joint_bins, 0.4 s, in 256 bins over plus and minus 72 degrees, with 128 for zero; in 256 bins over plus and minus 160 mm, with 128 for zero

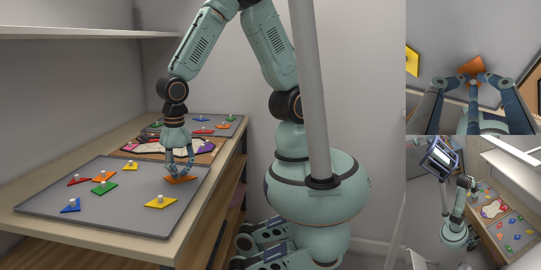R joints -36 10 125 -11 36 145, 288 220 30, 1 1 -100, -17 -98 -1, 15, tips 0 -15 146, 14 8 146, -14 8 146. Torso joints 154. Base. Camera -13 917 404, 28 -90 -33, -96 -28 -4

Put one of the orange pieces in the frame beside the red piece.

128 127 128 128 130 128 0 128 129 128 127 127 127 129 127 128 128 128 128 128
